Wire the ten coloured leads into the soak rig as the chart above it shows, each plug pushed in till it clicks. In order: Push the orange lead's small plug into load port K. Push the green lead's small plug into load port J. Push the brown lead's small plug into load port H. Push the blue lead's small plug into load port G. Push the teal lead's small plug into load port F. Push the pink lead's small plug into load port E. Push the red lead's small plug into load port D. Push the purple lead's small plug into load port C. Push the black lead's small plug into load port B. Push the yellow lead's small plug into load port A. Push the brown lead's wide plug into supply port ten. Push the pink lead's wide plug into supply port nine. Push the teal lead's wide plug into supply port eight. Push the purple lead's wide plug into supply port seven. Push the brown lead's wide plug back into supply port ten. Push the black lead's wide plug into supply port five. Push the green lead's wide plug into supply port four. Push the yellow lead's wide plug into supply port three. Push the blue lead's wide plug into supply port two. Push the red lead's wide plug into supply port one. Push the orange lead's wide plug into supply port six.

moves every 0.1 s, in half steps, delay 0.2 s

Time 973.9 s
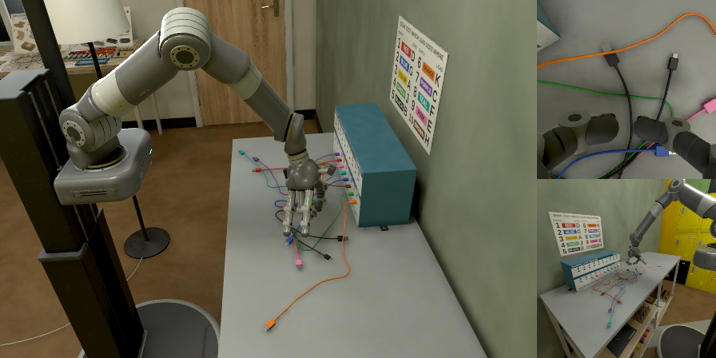C534 R527701496526595481447498415012t500481658i530624657m500517660r470625657e455562472

R497550458503508503500
R501548475500506502500
R500540490500504502500
R499522496
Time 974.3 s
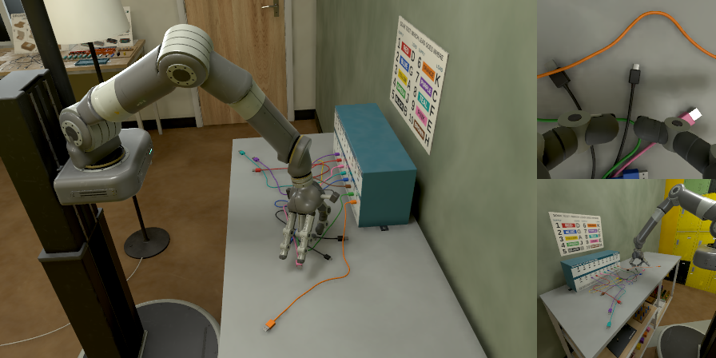C534 R526711482520596483440498420012t500481658i530624657m500517660r470625657e457568464

hold
hold
R498500502
R500502500500502500500t500503500m500498500
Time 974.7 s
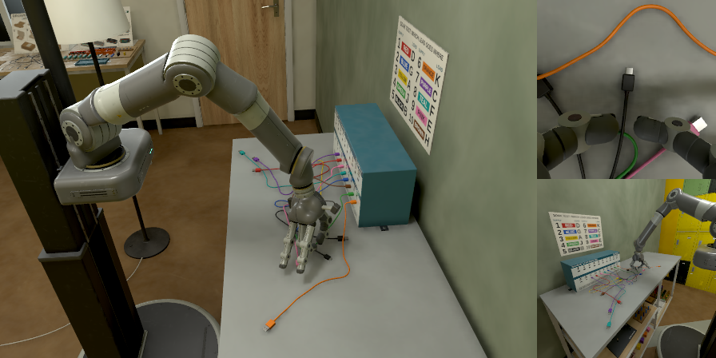C534 R526717481519597483438498421012t500481658i530624657m500517660r470625657e459572463

R510514490500506500500t500502499i500499501m500496498r500499501
R519524482500510500500t500502500i500501500m500498500r500500499
R517526486t500502499i500499501m500496498r500499501
R509522492t500501501i500500499m500500501r500501499
